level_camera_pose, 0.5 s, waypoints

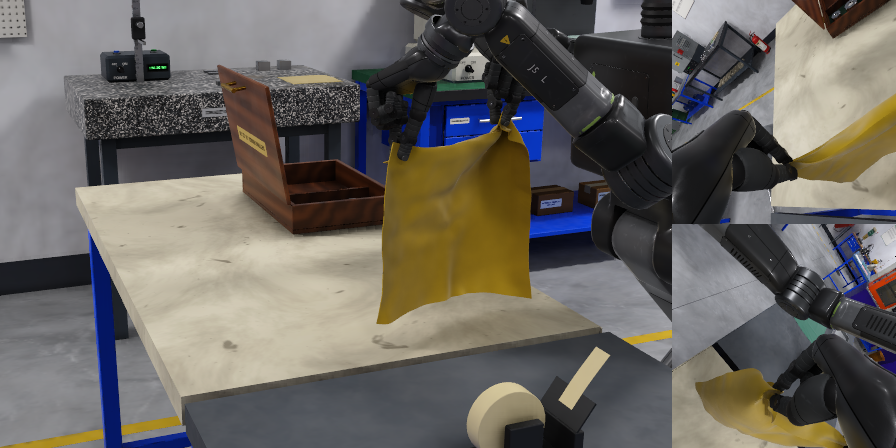R 241 236 1348, -12 99 -9, 58 0 -81, 0, tips 15 35 125, 19 49 125, 6 45 63, -10 43 56, -22 42 51. L 85 258 1226, -12 99 -10, 69 0 -72, 0, tips 15 -40 126, 16 -56 127, 6 -45 63, -10 -43 56, -22 -42 51. Base. Camera 535, 0 28 96, 100 0 0
R560559587488599491558500419000t500500500i500500500m500500500r500500500l500500500 L521564557488599490569500428000t500500500i500500500m500500500r500500500l500500500 B500500500

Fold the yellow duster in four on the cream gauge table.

R567568581488599491559500419000t501515495i501487495m500499500l501499501 L518572561484598492545500411001t501482494i503518494m500500501
